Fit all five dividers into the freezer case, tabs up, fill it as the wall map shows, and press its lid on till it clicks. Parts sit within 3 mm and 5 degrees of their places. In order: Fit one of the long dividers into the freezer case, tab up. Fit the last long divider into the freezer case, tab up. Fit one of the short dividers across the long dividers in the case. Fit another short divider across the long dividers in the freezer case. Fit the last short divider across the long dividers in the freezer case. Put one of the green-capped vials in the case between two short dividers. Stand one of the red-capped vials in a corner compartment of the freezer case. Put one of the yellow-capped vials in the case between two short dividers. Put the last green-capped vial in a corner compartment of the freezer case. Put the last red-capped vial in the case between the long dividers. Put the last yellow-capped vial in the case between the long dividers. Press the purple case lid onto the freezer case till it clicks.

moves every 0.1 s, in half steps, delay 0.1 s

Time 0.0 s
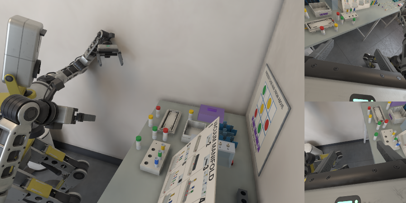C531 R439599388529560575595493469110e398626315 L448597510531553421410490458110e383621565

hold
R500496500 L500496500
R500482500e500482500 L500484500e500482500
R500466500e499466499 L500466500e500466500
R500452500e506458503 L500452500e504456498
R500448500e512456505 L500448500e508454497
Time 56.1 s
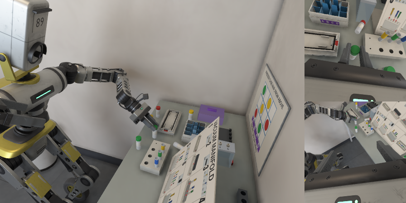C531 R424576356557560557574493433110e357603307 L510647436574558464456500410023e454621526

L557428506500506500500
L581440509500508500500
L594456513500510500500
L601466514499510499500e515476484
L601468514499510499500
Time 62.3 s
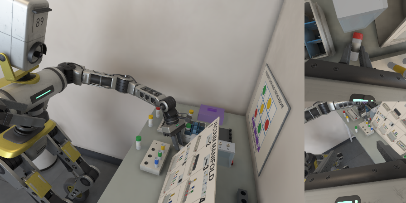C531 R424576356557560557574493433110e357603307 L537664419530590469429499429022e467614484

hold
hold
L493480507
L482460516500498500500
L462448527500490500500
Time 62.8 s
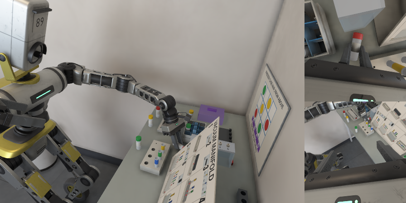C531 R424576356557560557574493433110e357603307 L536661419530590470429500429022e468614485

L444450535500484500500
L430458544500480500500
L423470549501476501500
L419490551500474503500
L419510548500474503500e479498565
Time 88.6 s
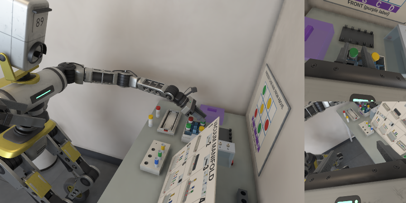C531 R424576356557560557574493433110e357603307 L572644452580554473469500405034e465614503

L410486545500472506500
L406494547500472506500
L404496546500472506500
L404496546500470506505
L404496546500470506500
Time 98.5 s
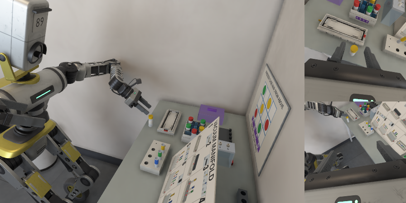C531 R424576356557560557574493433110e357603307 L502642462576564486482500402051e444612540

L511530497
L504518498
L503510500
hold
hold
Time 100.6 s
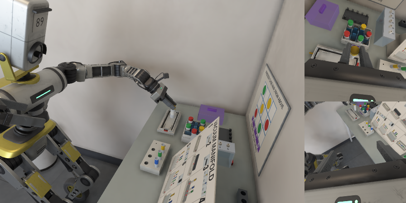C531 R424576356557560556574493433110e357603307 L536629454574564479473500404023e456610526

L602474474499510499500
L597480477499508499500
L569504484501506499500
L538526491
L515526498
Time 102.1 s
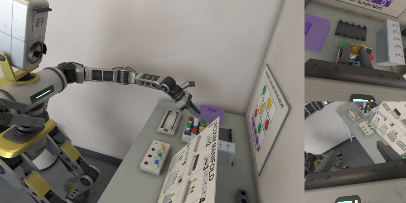C531 R424576356557560557574493433110e357603307 L563638447573563474467500406023e466612504

L500544500
L500544500
L500538500
L500524500
hold
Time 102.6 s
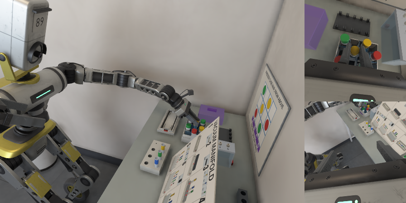C531 R424576356557560557574493433110e357603307 L563649447573563474466500406023e465616504

hold
L500500500500500503510
hold
L500500500500500500500
hold
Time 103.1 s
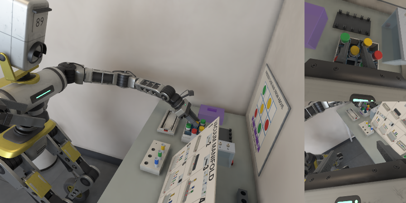C531 R424576356557560557574493433110e357603307 L563649447572564474467500406033e465617503

L500496500
L499476501
L495456506
L482450529501500501500
L464458557502500504504
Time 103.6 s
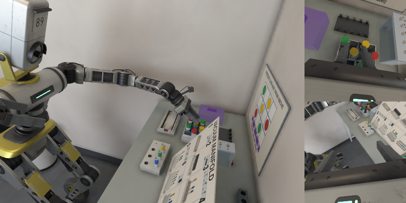C531 R424576356557560557574493433110e357603307 L562643448573564474466500406033e465615504

L453468576500502506500
L449478580500502506503
L447484582503502506500
L444486582503504506500
L446486580
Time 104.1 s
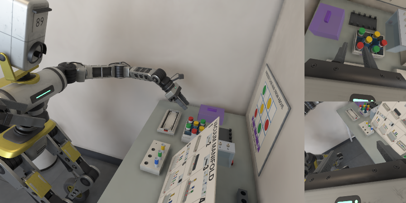C531 R424576356557560557574493433110e357603307 L549636468570567474465500406040e457612524

L451486577500502506504
L460490561502502507500
L471492544
L484498523
hold
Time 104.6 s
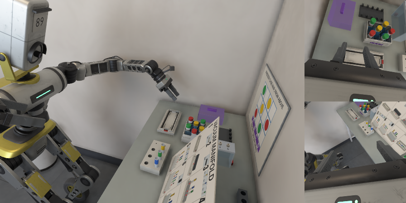C531 R424576356557560557574493433110e357603307 L539632484567570474464500407044e445608539

hold
hold
hold
B502500500
B509500500
B522500500
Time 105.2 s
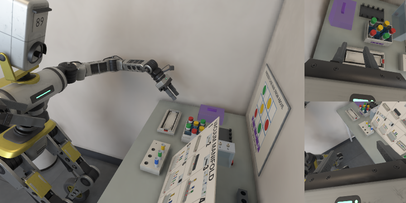C531 R424576356557560557574493433110e357603306 L539632484567570474464500407044e445608540

B537500499
B550500499
B557500499
B559500499
B556500499
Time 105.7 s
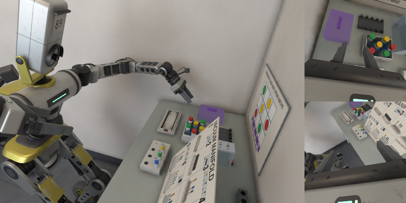C531 R446576348557560556574493433110e376603300 L561633476567570474463500407044e464608533

B548500499
B535500499
B519500500
hold
hold
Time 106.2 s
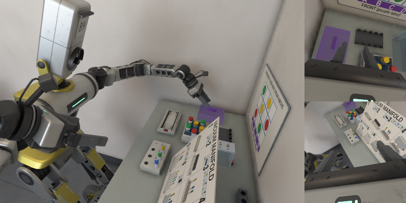C531 R465576341557560556574493433110e396603292 L580633469566570474463500407044e486608525

hold
hold
hold
hold
L515504516500500497500
L531508534497500494500
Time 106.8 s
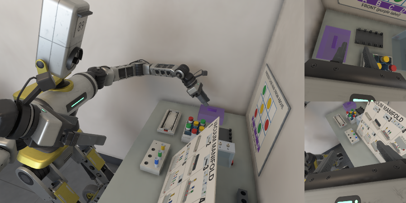C531 R464576341557560556574493433110e396603292 L579633469567570474463500407044e485608525

L546514550497498492500
L554514557497498489500
L548512549497498492500
L536510538498498493500
L518504519
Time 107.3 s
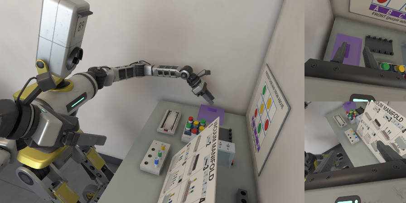C531 R464576341557560556574493433110e396603292 L590636481571564472464500407044e485609525

hold
L500500500
hold
L500504500
L500518500
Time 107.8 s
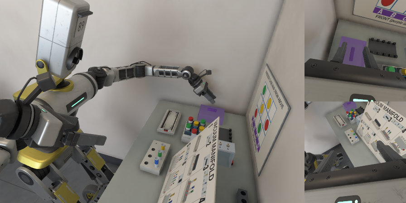C531 R464576341557560556574493433110e396603292 L593636483573563473465500406044e486610524

L501536501
L503552500
L504558498
L504550498
L504538501
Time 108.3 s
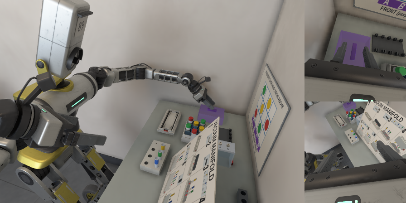C531 R464576341557560556574493433110e396603292 L593648483573563473465500406044e486613524

L503520500499502499500
hold
L500498500500500500500
L500498500500500500460
L500500500500500500460
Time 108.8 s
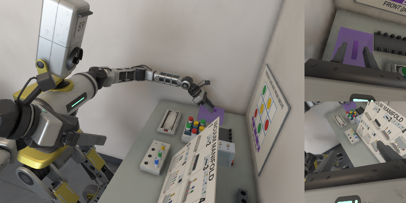C531 R464576341557560556574493433110e396603292 L594651483573563472464500407044e486614523

L500500500500500500467
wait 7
L497500500
hold
hold
hold
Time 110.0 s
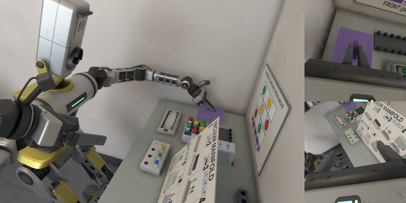C531 R464576341557560556574493433110e396603292 L593651483573563472464500407013e486614523

L500474500
L498448496500504500500
L489430482500516500500
L477434469500528500500
L474446463500534500500
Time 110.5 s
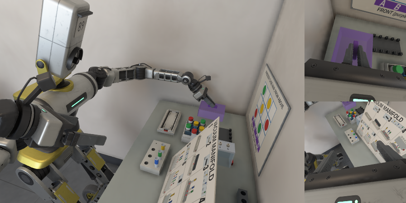C531 R464576341557560556574493433110e396603292 L592642481571563468459500409013e486612524

L473464462500536500500
L471476460500538500500
L470478459500538500500
L471476460500538500500
L470478462500538500500
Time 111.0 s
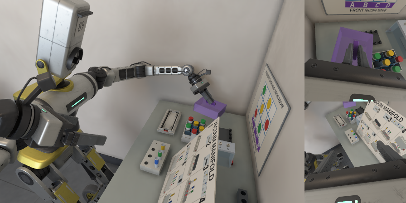C531 R464576341557560556574493433110e396603292 L585632471557563447432500427013e486611524

L470478462500538500500
L469480463500536500500
L469480463500536500500
L469480463499538501500
L469480463499538501500
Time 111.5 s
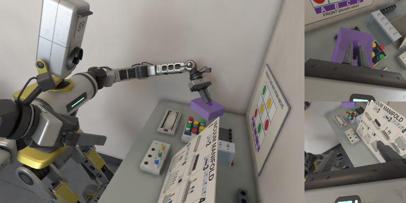C531 R464576341557560556574493433110e396603292 L577627461536563431411500454013e490610520

L469478463500536500500
L467478465500536500500
L469478466500538500500
L469480466500538500500
L470482467500536500500
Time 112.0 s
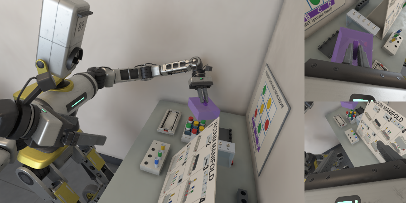C531 R464576341557560556574493433110e396603292 L568621452510563423401500487013e496609512

L472490472500536500500
L476502478500536500500
L484524488500536500500
L490542496500534500500
L494552500500524500500
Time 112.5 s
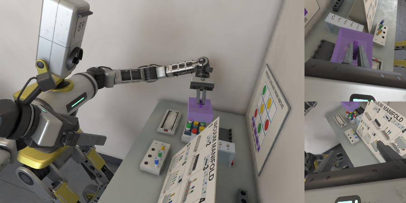C531 R464576341557560556574493433110e396603292 L561621445484563424402500521013e502607501

L497548500500514500500
L499530501
L500512500
hold
hold
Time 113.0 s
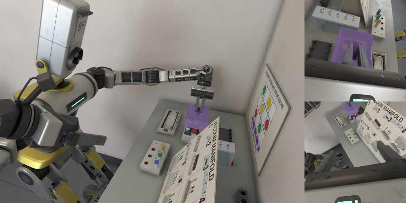C531 R464576341557560556574493433110e396603292 L560630445474562426406500533013e504609496

L495506487
L492516476
L493530480
L498536493
L499536499
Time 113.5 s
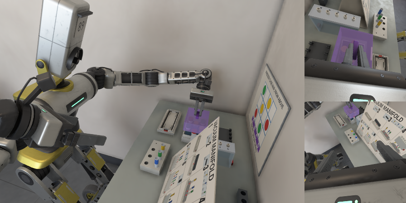C531 R464576341557560556574493433110e396603292 L559635442474563426406500533013e504611497

L500532500
L500532500
L500528500
L500520500
L500506500
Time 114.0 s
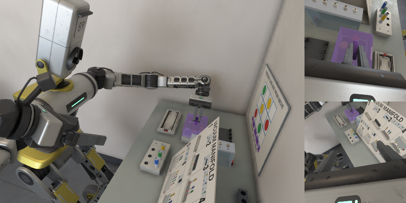C531 R464576341557560556574493433110e396603292 L559643442474562426406500533013e503615497

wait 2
L500506500
L500514500
L500520500
L500526500
L500532500501502501500
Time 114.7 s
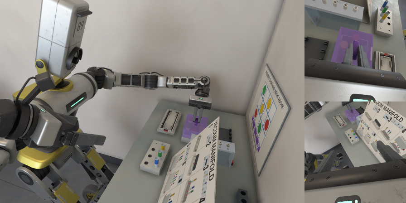C531 R463576341557559556574493433110e396603292 L559643442475562426405500533013e503616497

L500536500
L501536501
hold
L500536503504500501500
hold
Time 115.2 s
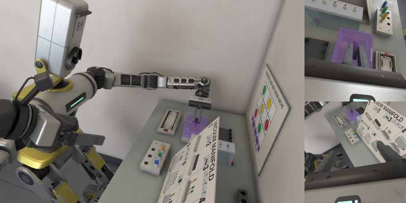C531 R463576341557559556574493433110e396603292 L559644442474561425406501533013e503616496

hold
L501524501
L501514501
L500506503
L500498503
L500494503
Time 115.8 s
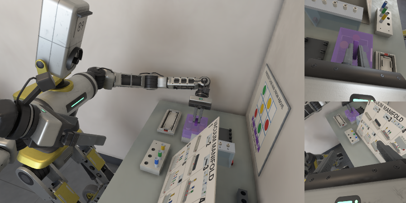C531 R464576341557560556574493433110e396603292 L559644442474561425406501533013e503616497

L500490500
L500490500
hold
hold
hold
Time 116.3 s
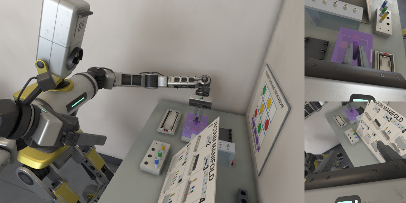C531 R464576341557560556574493433110e396603292 L559643442474563427406500533013e503615496

L500502500
L500508500
L500508500
L500504500500500500517
hold
L499504499
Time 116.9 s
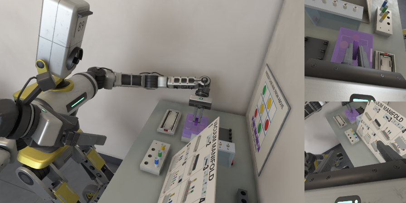C531 R464576341557560556574493433110e396603292 L559644442474562426406500533027e503615496

hold
L500498500
L501476501
L500450503500500500507
L503422511
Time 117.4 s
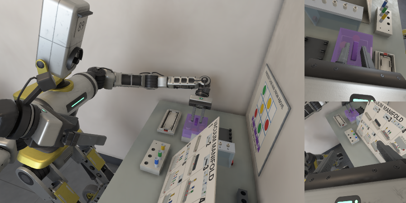C531 R464576341557560556574493433110e396603292 L559642442474563427406500533030e503615496

L505406518500500500516
L508402524
L510406525500500500520
L508424521
L505446515
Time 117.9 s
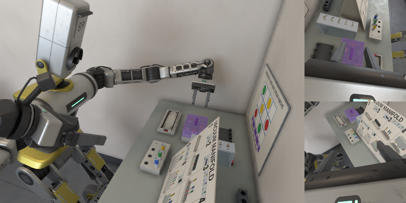C531 R464576341557560556574493433110e396603292 L561619447474563426406500533050e505602494

L503474508
L500492503
hold
hold
hold
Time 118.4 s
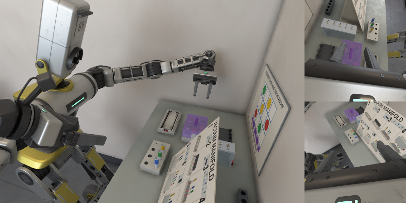C531 R464576341557560556574493433110e396603292 L561611449474563427406500533050e506596491

hold
hold
L503502500
hold
hold
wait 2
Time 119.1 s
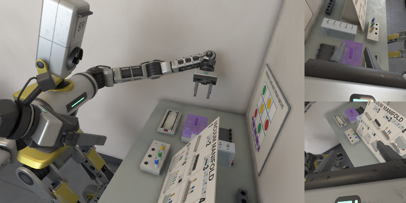C531 R464576341557560556574493433110e396603292 L562612449474563426406500533050e506596491

hold
hold
hold
hold
hold
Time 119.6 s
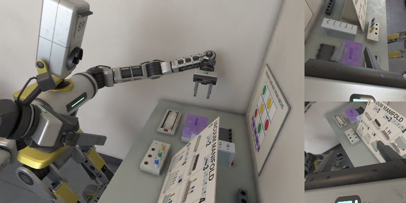C531 R464576341557560556574493433110e396603292 L562612449474563426406500533050e506596491

done
